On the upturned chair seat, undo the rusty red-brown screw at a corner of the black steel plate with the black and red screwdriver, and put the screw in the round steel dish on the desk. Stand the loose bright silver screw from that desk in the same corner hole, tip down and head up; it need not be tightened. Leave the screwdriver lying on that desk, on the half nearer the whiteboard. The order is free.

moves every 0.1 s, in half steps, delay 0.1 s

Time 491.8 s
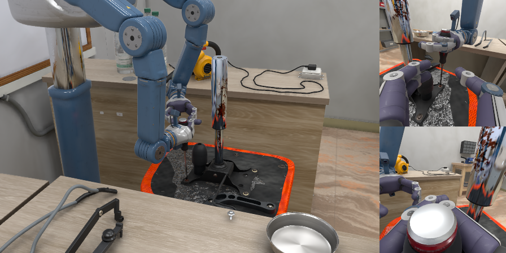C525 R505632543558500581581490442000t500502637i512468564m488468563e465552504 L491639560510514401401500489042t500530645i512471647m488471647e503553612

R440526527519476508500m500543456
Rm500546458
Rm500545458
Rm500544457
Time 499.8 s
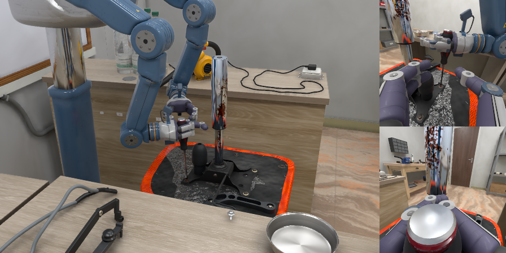C525 R510632532599497514514492401000t500501638i512468564m488468563e469555517 L491638560510514402401500489042t500530645i512471647m488471647e503553612

R490510515501470496500m500548461
R492510512501478496500t500507498m500550461
Rm500550460
Rt500507497m500548461
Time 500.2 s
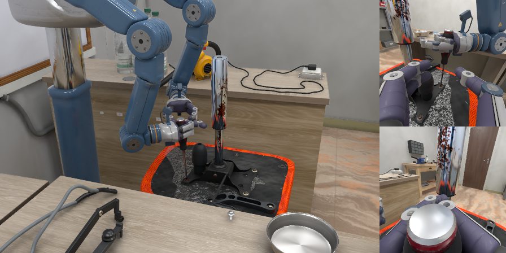C525 R509632534596497529529491405000t500501638i512468564m488468563e467555513 L491638560510514401401500489042t500530645i512471647m488471647e503553612

Rm500547459
Rm500550461
R491510506503488495500m500548461
R488512514503476495500m500547460
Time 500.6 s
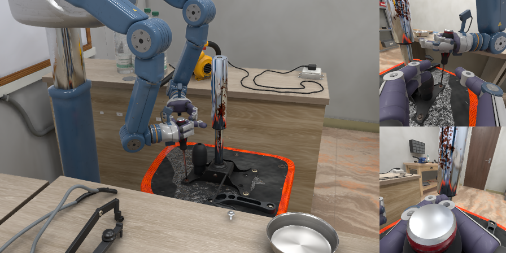C525 R509632535595498530530491405000t500501638i512468564m488468563e467554513 L491638560510514401401500489042t500530645i512471647m488471647e503553612

R486514517503466495500m500549460
R484514516503466495500m500548459
R486514510503474495500m500547460
R489514505505486496500t500507496m500545457
